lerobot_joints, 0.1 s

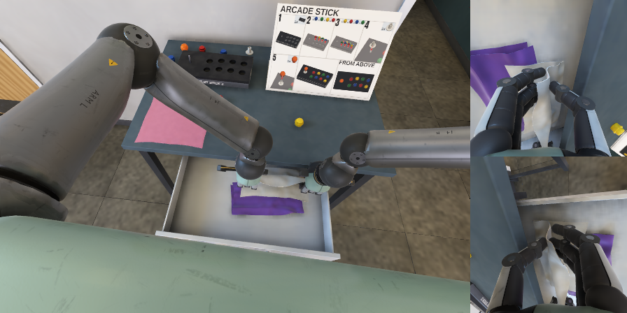R joints 82 41 -124 114 -47 -39 -26, 467 -199 775, 35 0 -94, -94 1 -35, 0, tips 0 -10 145, 23 14 147, 0 7 145, -23 15 147. L joints 86 3 -127 101 -56 -30 6, 459 7 772, 34 0 -94, 94 -2 34, 0, tips 0 9 145, 23 -14 147, 0 -8 146, -23 -14 146. Torso joints 766. Base. Head 8 60. Camera 121 7 1476, 49 7 -87, 14 -99 0
{"right_j1.pos": 82.1, "right_j2.pos": 41.3, "right_j3.pos": -123.5, "right_j4.pos": 114.4, "right_j5.pos": -46.5, "right_j6.pos": -39.3, "right_j7.pos": -25.6, "right_grip.pos": 0, "right_thumb_x.pos": 0.0, "right_thumb_y.pos": -9.6, "right_thumb_z.pos": 144.8, "right_index_x.pos": 23.0, "right_index_y.pos": 14.1, "right_index_z.pos": 147.3, "right_middle_x.pos": 0.0, "right_middle_y.pos": 7.2, "right_middle_z.pos": 145.3, "right_ring_x.pos": -23.0, "right_ring_y.pos": 14.9, "right_ring_z.pos": 147.1, "left_j1.pos": 86.1, "left_j2.pos": 2.7, "left_j3.pos": -127.3, "left_j4.pos": 101.1, "left_j5.pos": -56.4, "left_j6.pos": -30.3, "left_j7.pos": 6.4, "left_grip.pos": 0, "left_thumb_x.pos": 0.0, "left_thumb_y.pos": 9.3, "left_thumb_z.pos": 144.5, "left_index_x.pos": 23.0, "left_index_y.pos": -14.0, "left_index_z.pos": 146.8, "left_middle_x.pos": 0.0, "left_middle_y.pos": -7.6, "left_middle_z.pos": 145.8, "left_ring_x.pos": -23.0, "left_ring_y.pos": -14.4, "left_ring_z.pos": 146.4, "t1.pos": 765.8, "forward.pos": 0.0, "left.pos": 0.0, "turn_left.pos": 0.0, "pan.pos": 8.0, "tilt.pos": 59.9}

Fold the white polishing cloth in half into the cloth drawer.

{"right_j1.pos": 80.3, "right_j2.pos": 41.3, "right_j3.pos": -124.5, "right_j4.pos": 114.6, "right_j5.pos": -44.3, "right_j6.pos": -41.4, "right_j7.pos": -26.6, "right_grip.pos": 0, "right_thumb_x.pos": 0.0, "right_thumb_y.pos": -7.4, "right_thumb_z.pos": 144.4, "right_index_x.pos": 23.0, "right_index_y.pos": 13.5, "right_index_z.pos": 147.2, "right_middle_x.pos": 0.0, "right_middle_y.pos": 4.1, "right_middle_z.pos": 143.9, "right_ring_x.pos": -23.0, "right_ring_y.pos": 14.9, "right_ring_z.pos": 147.2, "left_j1.pos": 83.4, "left_j2.pos": 3.0, "left_j3.pos": -126.7, "left_j4.pos": 101.4, "left_j5.pos": -57.4, "left_j6.pos": -33.1, "left_j7.pos": 6.6, "left_grip.pos": 0, "left_thumb_x.pos": 0.0, "left_thumb_y.pos": 7.4, "left_thumb_z.pos": 144.0, "left_index_x.pos": 23.0, "left_index_y.pos": -13.9, "left_index_z.pos": 146.4, "left_middle_x.pos": 0.0, "left_middle_y.pos": -5.4, "left_middle_z.pos": 145.2, "left_ring_x.pos": -23.0, "left_ring_y.pos": -14.4, "left_ring_z.pos": 146.4, "t1.pos": 766.2, "forward.pos": 0.0, "left.pos": 0.0, "turn_left.pos": 0.0, "pan.pos": 7.9, "tilt.pos": 59.7}
